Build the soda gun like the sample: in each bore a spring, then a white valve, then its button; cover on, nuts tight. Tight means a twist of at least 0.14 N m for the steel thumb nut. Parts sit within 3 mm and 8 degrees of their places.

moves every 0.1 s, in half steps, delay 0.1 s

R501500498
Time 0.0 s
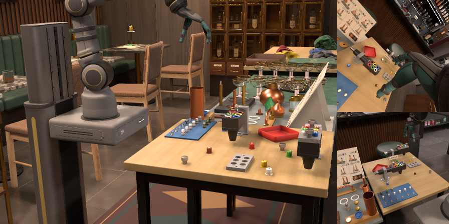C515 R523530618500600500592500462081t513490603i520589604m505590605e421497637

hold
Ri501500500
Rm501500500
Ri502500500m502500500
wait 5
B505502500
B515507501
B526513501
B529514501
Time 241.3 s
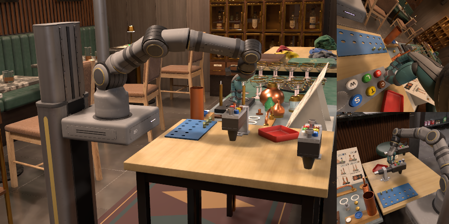C515 R561585620500600501487500599016t513525604i520552605m506554605e490529602

R498500499e507482527
Re506482529
R498498499
hold
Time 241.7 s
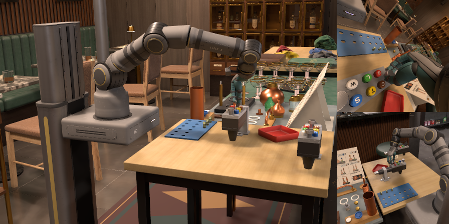C515 R561585620500600500487500599015t512525604i520552605m506554605e491526607

hold
hold
R500498500499534502500
R502498501499572502500t501510497i500496499m499493498
R501498503499610502500t502511497
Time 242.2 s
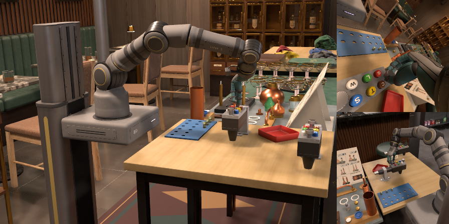C515 R561585620500600500494500600015t512525604i520552605m506554605e488523607

R502498501498630499500i499495499
R500498500498640499500t501512497
R500498500498644499500i499496499
R498500499500644500500
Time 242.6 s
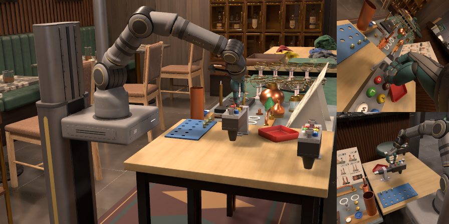C515 R561585620499600499562501578015t513524605i520551605m505552605e474508613

R499500497500640500500
R499500497498626499500
R499500497498608499500
R498500499498596499500
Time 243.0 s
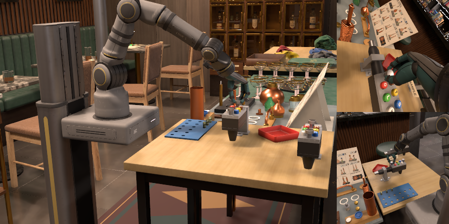C515 R561585620499600500599501512014t513526604i520552605m505553606e468501627

R498500499500590500500
R500500500498592499500
R501500498497592501500
R501498498496604500500t501509497i499494498m500492496
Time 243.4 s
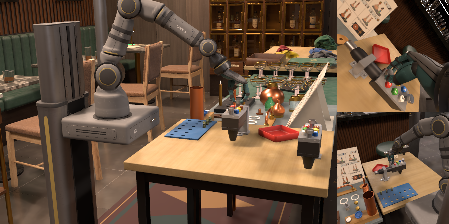C515 R561585620500600502592501461014t513526604i521553606m505554606e468500639

R500498496495620501500
R500498496495634501500
R499496497495642501500
R499496497497646501500
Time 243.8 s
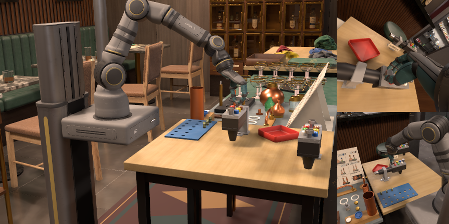C515 R561585620500600501547501412015t513525604i521552605m505553605e477506649

R498496499497646501500
R498498499497628501500t500506499i499497499m500497499
R497498501499596502500t500501500i500501500m500501500
R497498501499560502500t500499500
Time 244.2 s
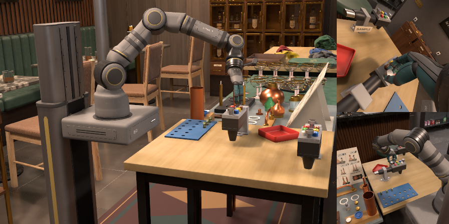C515 R561585620500600500470500405015t513525605i521552605m505553605e492520653

Rt500498500i500502500m500501500
Rt500498500i500502500m500502500
R498500499500502500500t500497500i500503500m500503500
Ri500503500m500503500
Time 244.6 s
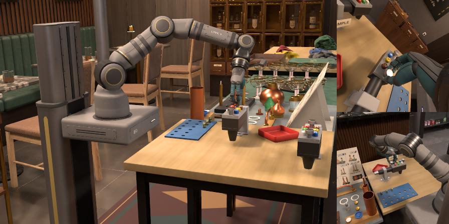C515 R561585620500600500453500412020t513523605i521555605m505556605e495523653

hold
R499498497500494500500i500502500
R499494497500466500500t500499500i499501500
R500490496500430500500i499501500
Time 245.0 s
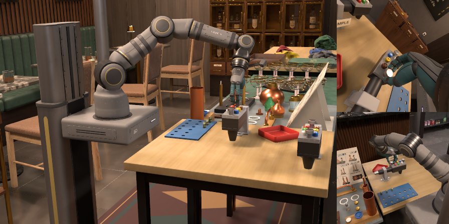C515 R561585620500600500456500410025t513521605i521558605m505558605e494522653

R499486497501394498500
R499488497503370499500
R498492499502358501500
R498496499500356500500
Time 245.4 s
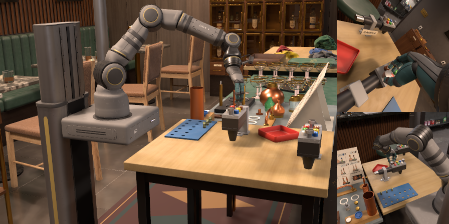C515 R561583620500600501521501402026t513520605i520558605m505558605e480508651

R497498501500358500500
R497500501503364499500
R500500500503376499500
R501498498501392498500
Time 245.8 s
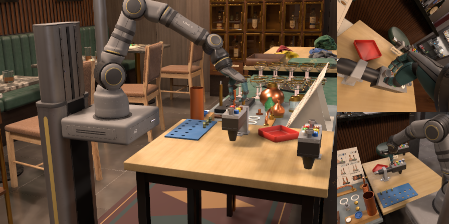C515 R561584620498600501584502446026t513520605i520559605m505558605e469501641

R502498497499404497500
R502498497501410498500
R503498495501408498500
R502498497503406499500
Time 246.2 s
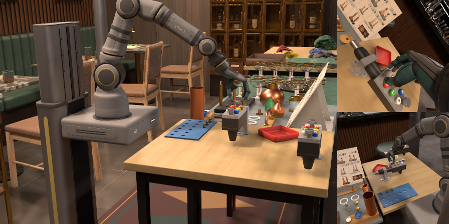C515 R560584620499600499600501497026t513520605i520559605m505558605e467500631

R504496498504394498500
R504496500505378499500
R504498500505364499500
R503500499505356499500
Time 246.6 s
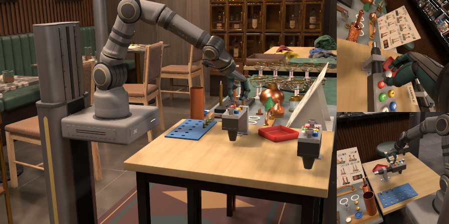C515 R561583620499600499582501558026t513520605i520559605m505558605e472505619

R501504498503354499500t500506500i500495500m500495500
R499506497503354499500
R499508497500372500500t500506500i500494500m500495500
R498508496502404501500t500501500i500494500m500495500
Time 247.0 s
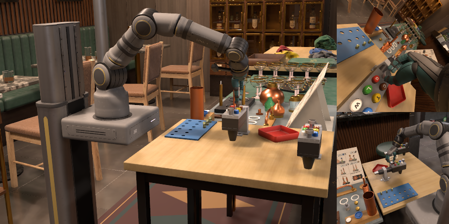C515 R561584620500600500513500599017t513525605i520554606m505554605e486519609

R498508499500460500500t499499500i500494500m500495500
R500508500500522500500t499503499i500498499m500499499e489484507
R501508498499578502500t500509498i499498499m500499499e448438514
R499506497499618502500t500513497m500498499
